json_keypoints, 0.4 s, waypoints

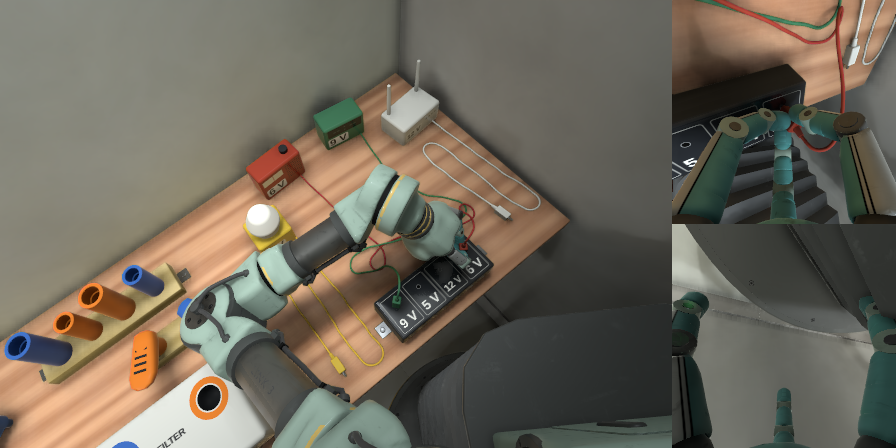R 46 -231 372, 12 0 -99, 94 32 11, 142, tips 0 -82 147, 71 41 147, -71 41 147. L 378 88 850, -1 -50 -86, 84 -47 26, 4, tips 0 14 146, 1 -1 142, -12 -8 146. Camera 130 240 1539, 42 7 -90, -9 -99 -11
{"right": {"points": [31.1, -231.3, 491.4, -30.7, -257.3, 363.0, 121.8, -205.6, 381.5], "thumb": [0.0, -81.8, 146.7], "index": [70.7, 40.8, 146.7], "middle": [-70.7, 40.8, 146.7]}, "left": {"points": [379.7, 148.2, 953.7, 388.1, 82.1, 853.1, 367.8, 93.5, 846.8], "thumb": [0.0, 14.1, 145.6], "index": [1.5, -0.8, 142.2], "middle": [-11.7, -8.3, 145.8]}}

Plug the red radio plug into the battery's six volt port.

{"right": {"points": [30.9, -231.3, 491.3, -30.7, -257.2, 362.9, 121.8, -205.6, 381.6]}, "left": {"points": [379.8, 146.6, 945.1, 386.4, 81.7, 843.9, 369.6, 91.2, 838.7], "thumb": [0.0, 5.2, 141.6], "index": [-2.6, 1.2, 140.1], "middle": [-0.9, 1.2, 138.5]}}
